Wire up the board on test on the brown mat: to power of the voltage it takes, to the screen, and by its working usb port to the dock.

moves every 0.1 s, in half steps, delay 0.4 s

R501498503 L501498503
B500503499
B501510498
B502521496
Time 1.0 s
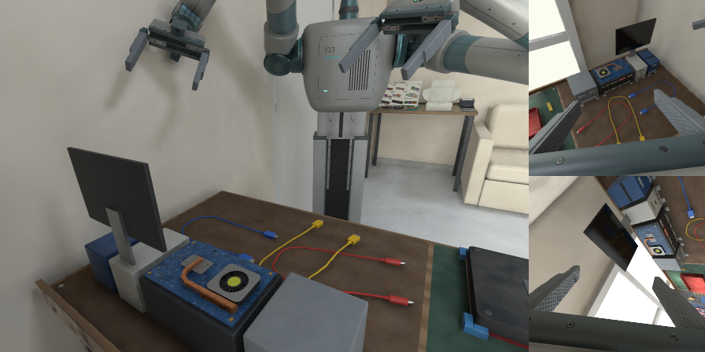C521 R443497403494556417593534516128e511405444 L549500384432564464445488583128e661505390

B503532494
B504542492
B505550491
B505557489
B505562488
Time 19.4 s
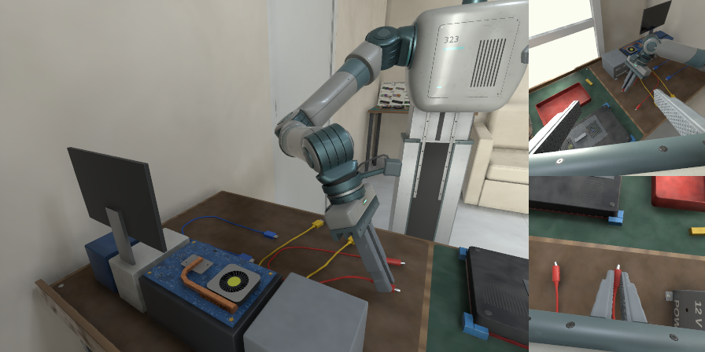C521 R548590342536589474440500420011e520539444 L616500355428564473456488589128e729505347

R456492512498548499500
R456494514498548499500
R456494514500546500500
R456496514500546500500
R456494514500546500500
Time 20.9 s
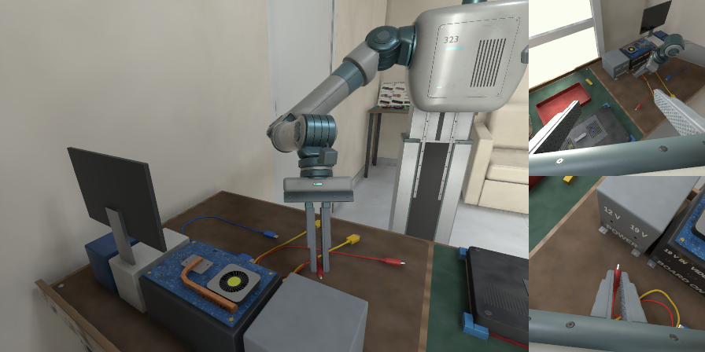C521 R519587350495589454401500512011e514543464 L616500355428564473456488589128e729505347

R464498503499542502500
R463498493499530502500
R460500485500518500500
R464502478
R473504474
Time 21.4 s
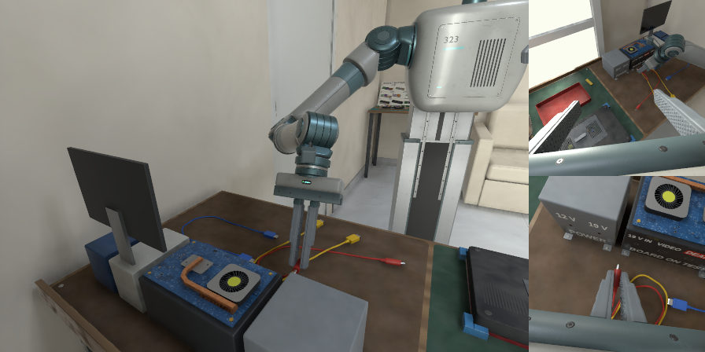C521 R510587353479589459411500545011e515546464 L616500355428564473456488589128e729505347

R486502481
hold
hold
hold
R497498496
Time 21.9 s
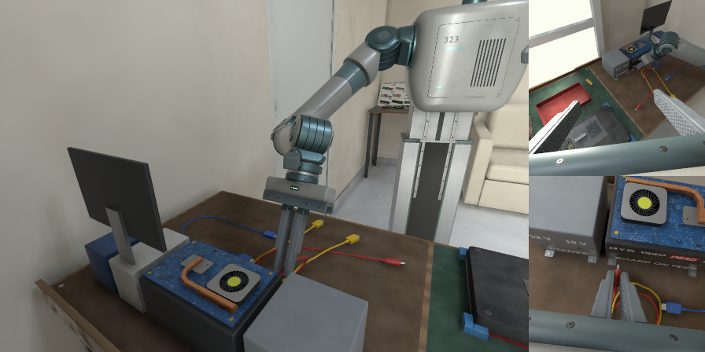C521 R502588349475589461416500554011e517545459 L616500355428564473456488589128e729505347

R494498490
R492498486
R493498487
R495496488
R494496490
R492496489
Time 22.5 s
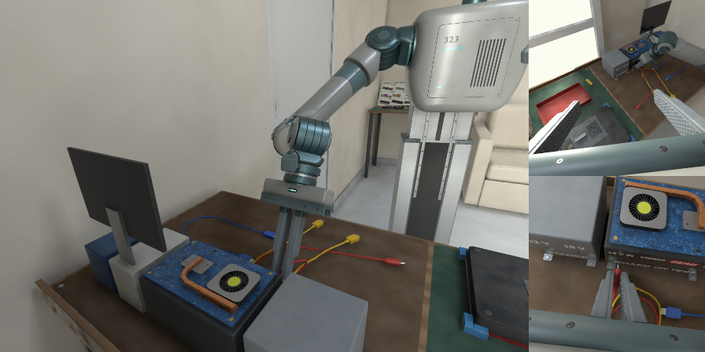C521 R501588347475589461416500554011e517545457 L616500355428564473456488589128e729505347

R490498485
R487498479
R483498472
R482498474
hold
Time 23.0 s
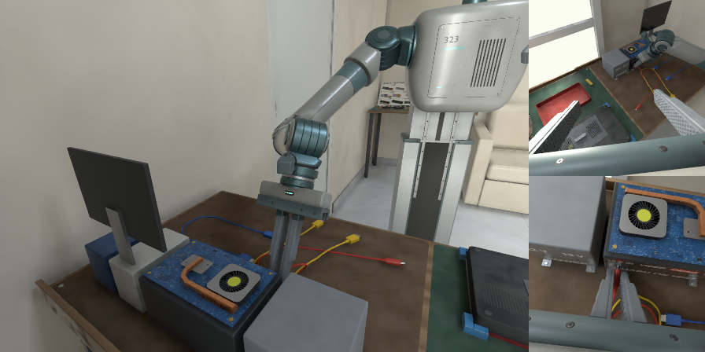C521 R500588345475589461416500554011e518544454 L616500355428564473456488589128e729505347

R489498483
hold
hold
R494498490
R499498497
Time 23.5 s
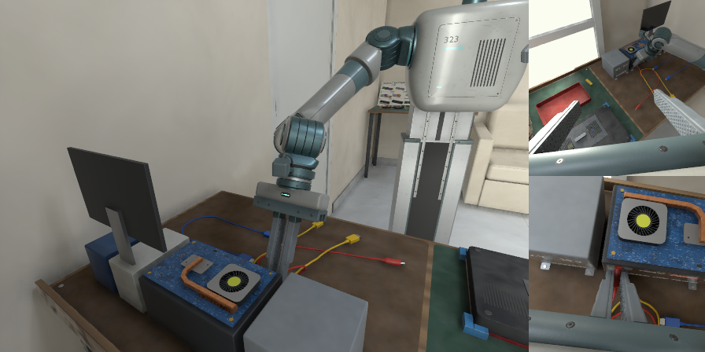C521 R498588343476590464416500554011e519543451 L617500356428564473456488589128e729505347

R502498501
R503498504
R503498502
hold
hold
hold
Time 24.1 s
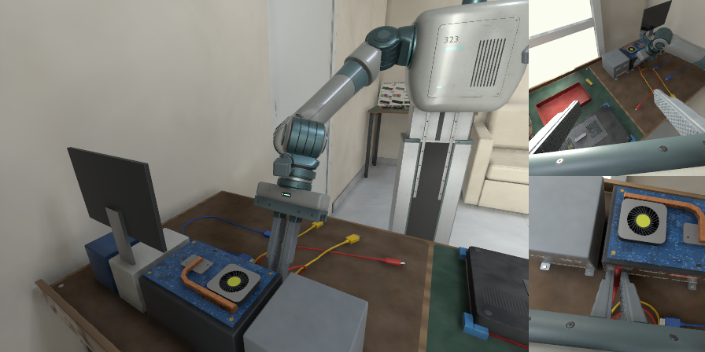C521 R498588343475589463416500554011e518543452 L616500355428564473456488589128e729505347

R503498502
hold
R503498502500500500516
hold
hold
hold
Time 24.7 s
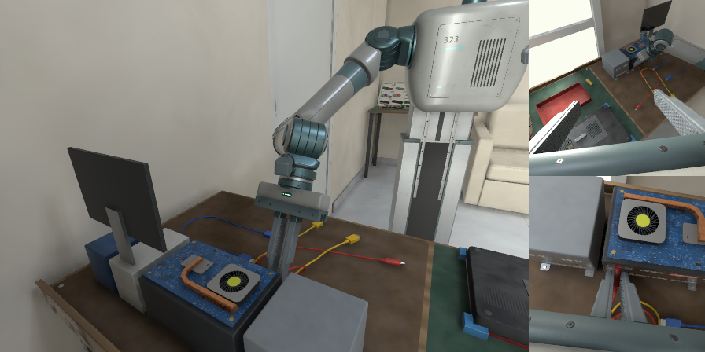C521 R498588343475589461416500554011e518544453 L616500355428564473456488589128e729505347

R502490505
R506478510
R512464516500494500500
R518454521500482500500
R527454526500470500503e470478529
R536460527500460500500
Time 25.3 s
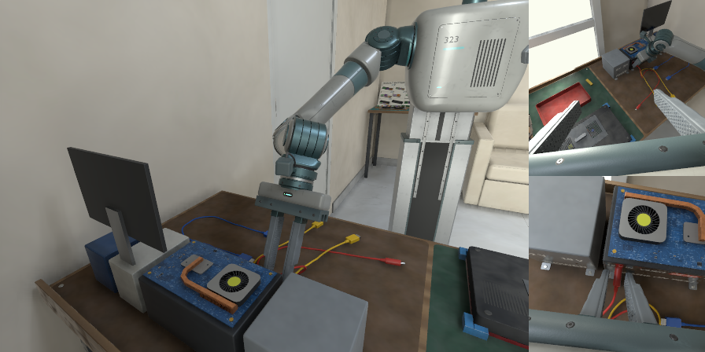C521 R499588343475589461416500554027e518544453 L616500355428564473456488589128e729505347

R545472525500456500500
R552482522501454498500
R557492520501454498500
R560498520501454498500
R565500520500454500500
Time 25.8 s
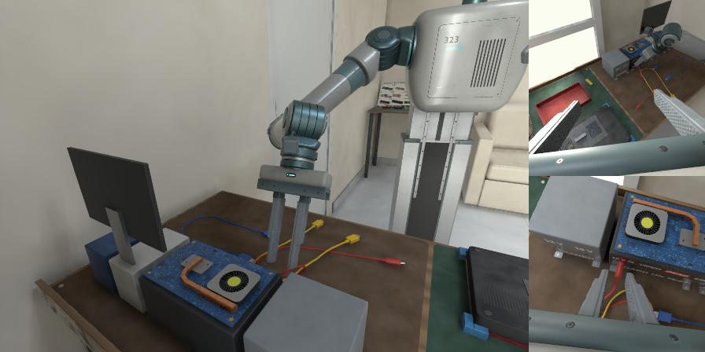C521 R503580347480589458409500542030e514541459 L616500355428564473456488589128e729505347

R565500520500454500500
R567500519500454500500
R566502521501454498500
R566502521501454498500
R564500522501454498500
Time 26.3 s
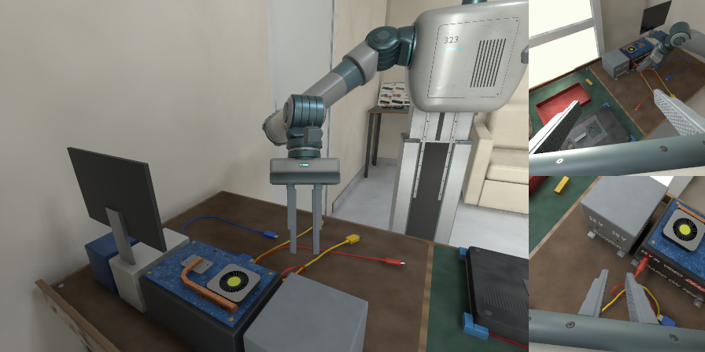C521 R514578352496589454400500509030e510539465 L616500355428564473456488589128e729505347

R565500522500454500500
R565500522500454500500
R565502522502452501500
R565502522502452501500
R565500522500454500500
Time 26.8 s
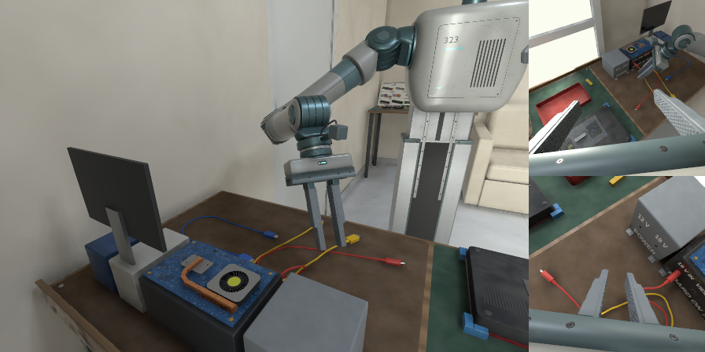C521 R528579356511589456403500475030e509538468 L616500355428564473456488589128e729505347

R565502522501454498500
R561506522501454498500
R556510522500454500500
R554516523500454500500
R552522522502454501500
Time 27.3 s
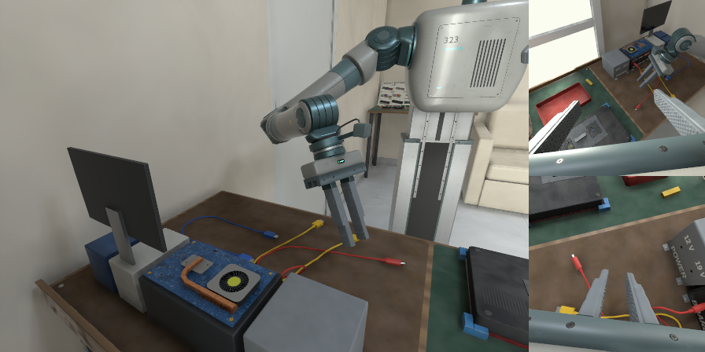C521 R542579360525589463418499443030e509538467 L616500355428564473456488589128e729505347

R548526520502454501500
R543532517500456500500
R534532517500464500500
R524526514500472500500
R516516509500482500500
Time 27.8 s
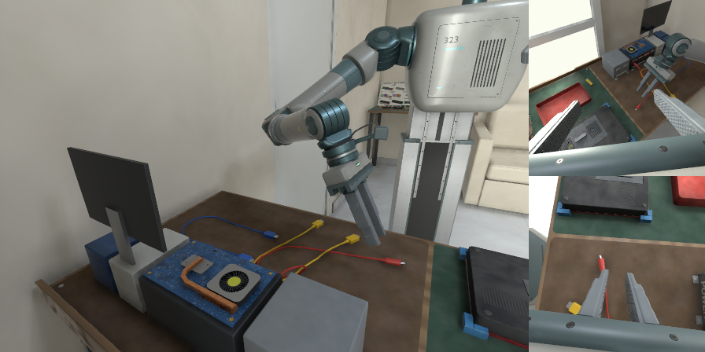C521 R554582365536589474442500419030e510539464 L616500355428564473456488589128e729505347

hold
hold
hold
R504506500
R507516499
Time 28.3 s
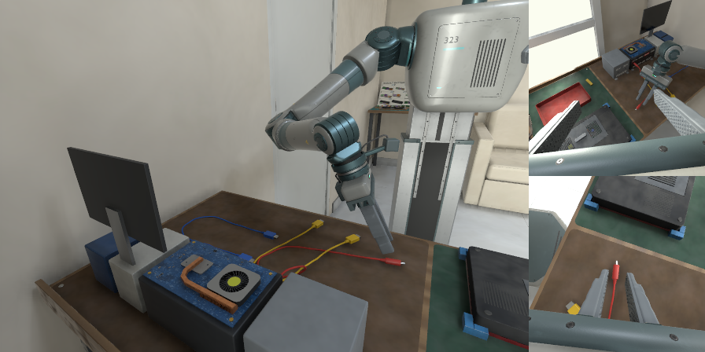C521 R561589368542589484464500407030e513541460 L616500355428564473456488589128e729505347

R513532498500498500500
R515542497
R517540498
R515532497499498502500
hold
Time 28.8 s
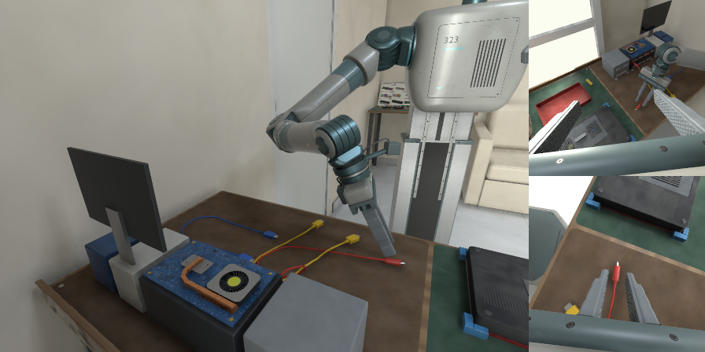C521 R561591367542589485466500406030e514541460 L616500355428564473456488589128e729505347

R504506500
hold
R501498503500500500470
hold
hold
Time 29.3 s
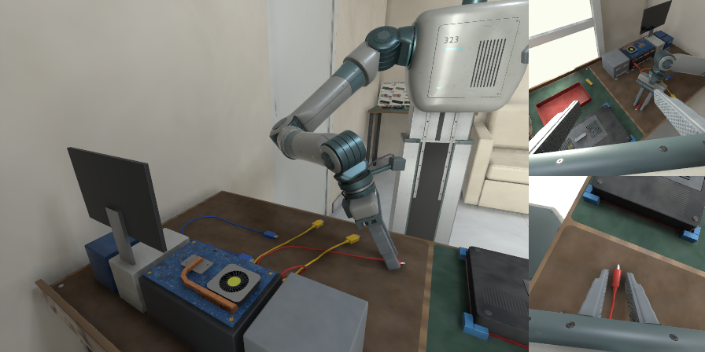C521 R564598366542590485467500406030e516545459 L616500355428564473456488589128e729505347

R502498501
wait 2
R500488500500502500500
R498478499500506500500
R491470495500516500500
R483468489500530500500
R476470485500540500500
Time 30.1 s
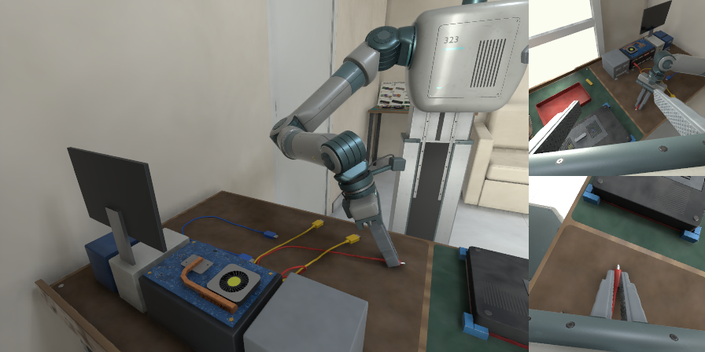C521 R564598367542590485467500406011e516545459 L616500355428564473456488589128e729505347

R471472482500544500500
R468476480498546499500
R466478479498546499500
R465486481500548500500
R467488482500548500500
